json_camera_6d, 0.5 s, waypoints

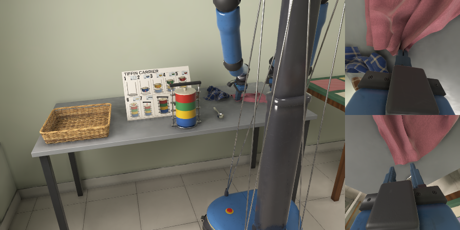R 655 -131 1816, 4 91 41, 37 -40 84, 42. L 443 -114 1876, -2 77 63, 20 62 -75, 2. Base. Camera 715, -4 -91 -42
{"right": {"position": [0.655, -0.131, 1.816], "rotation": [-0.930, -0.118, 0.349, 0.366, -0.398, 0.841], "gripper": 0.042}, "left": {"position": [0.443, -0.114, 1.876], "rotation": [0.980, -0.113, 0.167, 0.200, 0.625, -0.754], "gripper": 0.002}, "base": [0.000, 0.000, 0.000]}

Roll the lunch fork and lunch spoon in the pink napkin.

{"right": {"position": [0.643, -0.137, 1.829], "rotation": [-0.960, -0.079, 0.268, 0.277, -0.406, 0.871], "gripper": 0.042}, "left": {"position": [0.443, -0.114, 1.876], "rotation": [0.980, -0.113, 0.167, 0.200, 0.625, -0.754], "gripper": 0.000}, "base": [0.000, 0.000, 0.000]}
